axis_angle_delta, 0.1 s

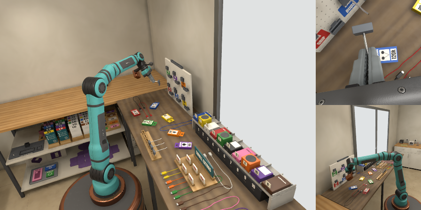R 640 405 1024, 39 -31 -87, -60 -80 1, 3. Camera 97 -1264 1759, 28 83 -48, 92 -37 -11

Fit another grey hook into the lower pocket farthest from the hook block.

position: 4.1 4.9 -0.7; rotation: 0.03 -0.01 1.00 22.0; gripper: 0.0
